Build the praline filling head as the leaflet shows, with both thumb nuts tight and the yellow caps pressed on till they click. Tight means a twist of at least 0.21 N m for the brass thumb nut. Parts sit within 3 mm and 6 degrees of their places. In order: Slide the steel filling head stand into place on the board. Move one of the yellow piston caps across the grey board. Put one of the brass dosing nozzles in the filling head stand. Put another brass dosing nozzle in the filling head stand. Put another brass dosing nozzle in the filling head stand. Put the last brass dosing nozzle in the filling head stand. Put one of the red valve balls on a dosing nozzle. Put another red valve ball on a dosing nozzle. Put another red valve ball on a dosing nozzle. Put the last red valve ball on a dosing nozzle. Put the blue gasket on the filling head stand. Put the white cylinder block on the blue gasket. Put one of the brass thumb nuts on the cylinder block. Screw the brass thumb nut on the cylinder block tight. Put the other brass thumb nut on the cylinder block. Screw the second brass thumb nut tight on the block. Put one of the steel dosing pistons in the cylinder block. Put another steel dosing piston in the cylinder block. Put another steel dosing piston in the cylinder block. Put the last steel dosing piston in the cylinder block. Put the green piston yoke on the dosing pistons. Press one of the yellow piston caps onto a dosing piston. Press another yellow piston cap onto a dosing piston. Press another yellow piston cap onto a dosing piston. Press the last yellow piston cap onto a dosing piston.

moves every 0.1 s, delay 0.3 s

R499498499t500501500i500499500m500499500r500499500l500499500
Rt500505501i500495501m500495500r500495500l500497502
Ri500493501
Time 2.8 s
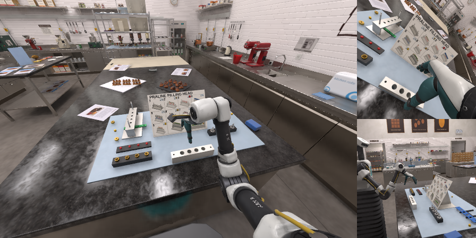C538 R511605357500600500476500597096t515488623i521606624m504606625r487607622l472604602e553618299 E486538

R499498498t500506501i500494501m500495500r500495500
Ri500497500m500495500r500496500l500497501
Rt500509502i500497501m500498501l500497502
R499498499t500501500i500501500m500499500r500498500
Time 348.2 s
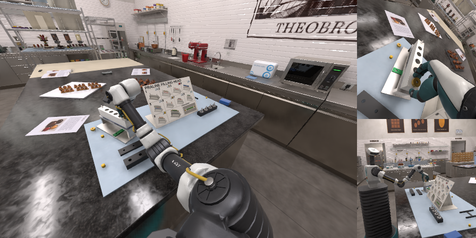C536 R428600391501600501414501551034t515522624i524571625m507572626r491541566l479539559e489597331 E442534

R500497498499462501500
R501497498500468501500
R501497497500473500500t500505500i500495500m500494500
R501498497500482500500
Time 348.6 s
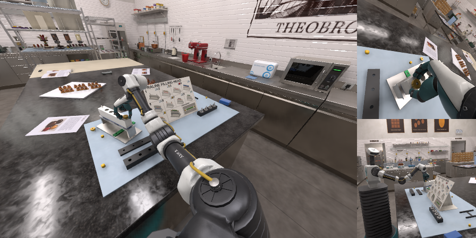C536 R428600391501600500401501484034t515522624i524571625m507572626r491541566l479539560e487583337 E442534

R501498497500491500500i500495500m500494500
R501499498501498500500t500499500i500495500m500494500
R501498498501502500500i500495500m500494500
R500498498500503500500i500495500m500499500
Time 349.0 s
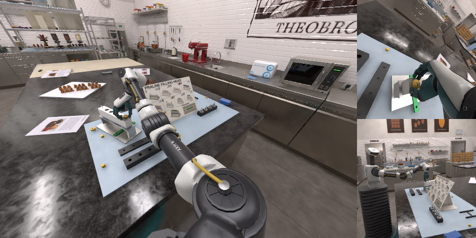C536 R428600391500600500412500453027t515525625i524567625m507567626r491541566l479539560e482572337 E442534

R501498498500506500500i500495500
R501499499500516500500i500495500
R502499498500526500500i500495500
R502498498500531500500t500507499i499497499m499495498
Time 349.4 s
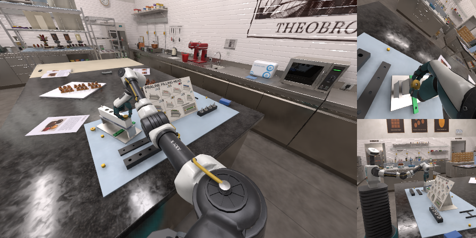C536 R428600391500600500411500454024t515523625i524561625m507564626r491541566l479539560e483573337 E442534

R502498498500538500500t501515497i498494498m499491497r499500497l500500498
R501499499500547500500t502521494i498491496m499488495
R501499499500553500500t502519494i498490496m499487495r500500497l501500497
R502498499500555500500m500486494r500500497
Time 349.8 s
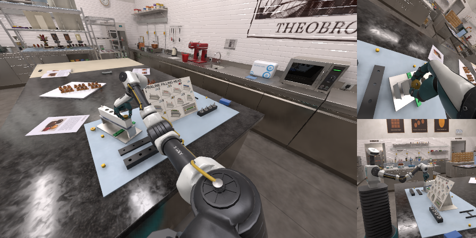C536 R428600391500600500401500488020t515526624i524558626m506565626r490541566l479539559e490588336 E442534

R502498499500556500500l501501497
R503498499500556499500t502516495i498490496m500485494r500500497
R504498498500556499500r500500497l500500498
R504498497500556498500t502515495m498484493l500500498
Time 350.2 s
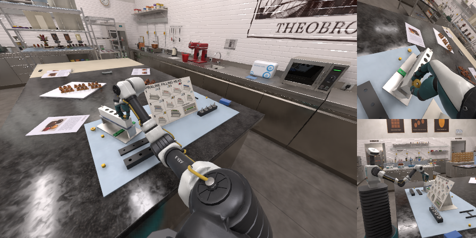C536 R428600391499600500418500557017t515530623i524558625m507566626r490540562l479539556e488600328 E442534

R505498497500556498500i498488495m498483493r500501497l500500498
R505498496500556498500
R505498495500555498500t500513496l500501499
R504498495499553498500
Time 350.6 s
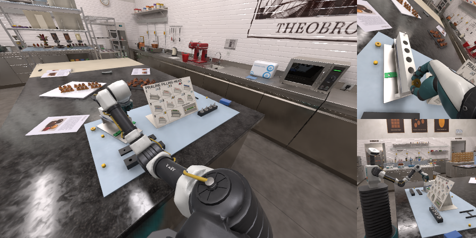C536 R428600391498600500470500596017t516531623i524559626m507567626r490540559l479540554e478601320 E442534

R504497494499541499500t497513496i496486495r500501499l500501499
R504497493500522499500
hold
Rt499517495i496489496m500487495r499501499l500501500
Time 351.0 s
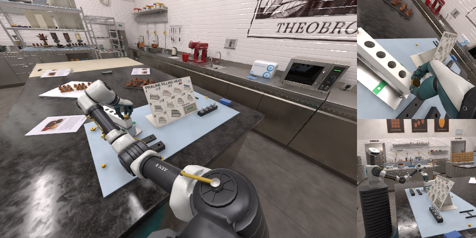C536 R428600392499600501543500590017t518531623i526560626m506566626r490541557l478541552e466590316 E442534

hold
Rt499513496i497491497m500490496
R504498493498499499500t499504499i500496499m499496499r501500500l500499500
R503498493498495499500t499498500i501500500m499500500
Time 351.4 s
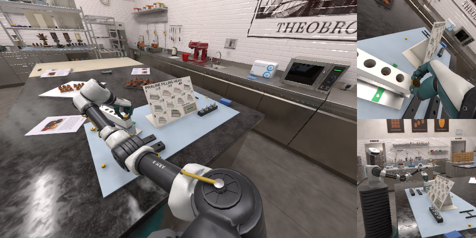C536 R428600392499600502559499581017t518531624i525561626m506565626r490543556l478542551e464586315 E442534

R503498494499479499500t499496500i500501499m499502499
R502499495499461499500t499494500i499502499m500504499
R501499497500450499500t498495500i499505498r499500503l500500503
R500499499500445499500t498498500i498503498m500502499r499499504l501499503
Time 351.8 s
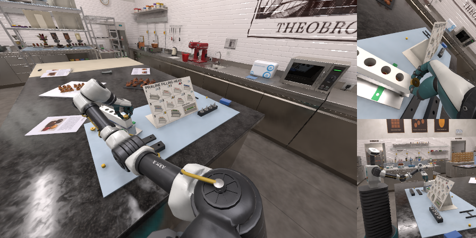C536 R428600391499600501554500584022t519530624i527565627m506568627r491543556l478541551e465589316 E442534

R500499499500443499500t498499500i497501498m500499499r500498507l500500504
R500498499500442500500t498500501i496499500l501499504
R500498498500442500500i498499501r500499505l501499504
R500498498500443500500r500500502
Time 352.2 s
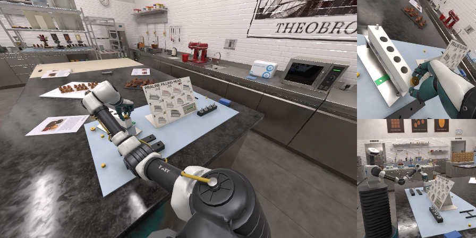C536 R428600392500600500489500599031t517525624i526571625m506571625r490542559l478540554e475600320 E442534

R500497498500443501500i501499500r500500502l500500502
R500497498500444501500t500504500i501497500m501500500
R500497498500459501500t500506500i500495500l500500501
R500497498499479501500
